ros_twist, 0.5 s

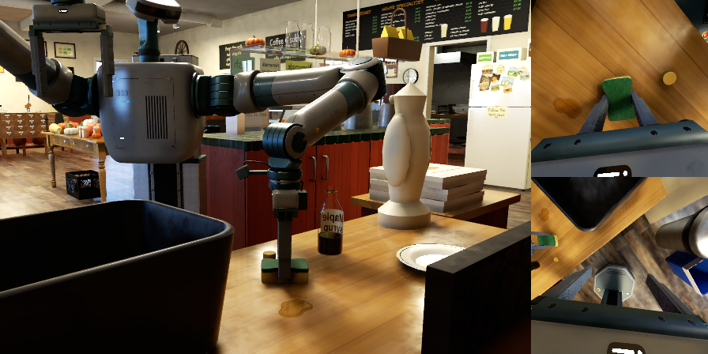R 522 5 1143, 0 0 -100, 0 -100 0, 128. L 536 434 786, 0 0 -100, -100 -9 0, 51. Camera 1407 470 1115, -98 -8 -16, -8 100 0

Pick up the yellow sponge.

right_twist: {linear: {x: 0.000, y: 0.000, z: 0.000}, angular: {x: 0.00, y: 0.00, z: 0.00}}
right_gripper: {position: 0.128}
left_twist: {linear: {x: 0.061, y: 0.009, z: 0.073}, angular: {x: 0.00, y: 0.00, z: 0.20}}
left_gripper: {position: 0.049}
